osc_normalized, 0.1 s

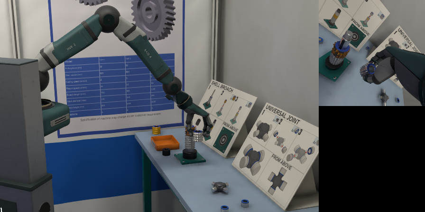R 447 -497 155, -2 0 -100, 61 -79 -1, 37, tips 15 21 124, 21 73 125, 4 73 125. Camera -1213 -1043 746, 89 38 -26, 39 -92 -1

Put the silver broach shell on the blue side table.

[-0.003, -0.003, -0.132, -0.006, -0.001, -0.006, 0.54, 0.000, 0.000, 0.000, 0.000, 0.000, 0.000, 0.000, 0.000, 0.000]
